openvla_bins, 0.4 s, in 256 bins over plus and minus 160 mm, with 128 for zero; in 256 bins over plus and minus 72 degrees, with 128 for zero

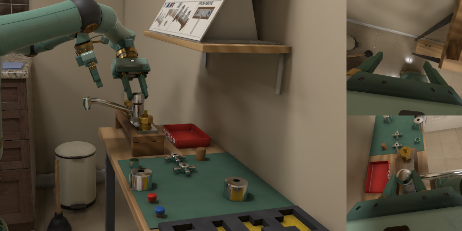R -108 -63 1184, 27 88 -39, -89 7 -45, 40. L -290 -131 1491, 29 90 34, 29 25 -92, 110. Base. Camera 385, 4 -97 -25

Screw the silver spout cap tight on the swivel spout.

127 127 128 128 123 127 117 128 128 128 128 128 128 255 128 128 128
